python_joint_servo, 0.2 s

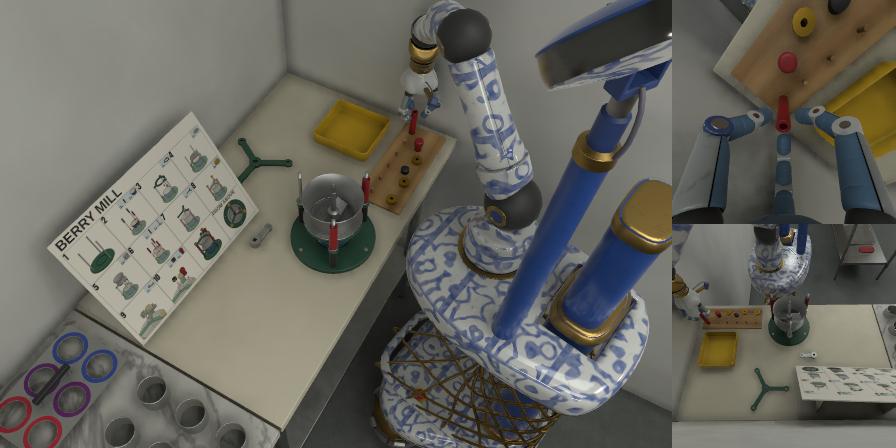R joints 5 32 -32 106 22 48 -75, 448 -225 86, 0 0 -100, 89 45 0, 31, tips 0 -24 147, 20 12 146, -21 12 146. Torso joints 556. Base. Camera -158 788 1222, 38 -44 -82, -75 -66 1
arm.servo_j([0.095, 0.550, -0.551, 1.851, 0.376, 0.844, -1.302])
arm.gripper.move(0.031)
arm.move_thumb(0.000, -0.024, 0.147)
arm.move_index(0.020, 0.012, 0.146)
arm.move_middle(-0.021, 0.012, 0.146)
torso.move(0.556)
base.move(0.000, 0.000, 0.000)

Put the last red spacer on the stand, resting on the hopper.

arm.servo_j([0.095, 0.549, -0.550, 1.853, 0.377, 0.842, -1.303])
arm.gripper.move(0.028)
arm.move_thumb(0.000, -0.021, 0.147)
arm.move_index(0.018, 0.011, 0.146)
arm.move_middle(-0.019, 0.011, 0.146)
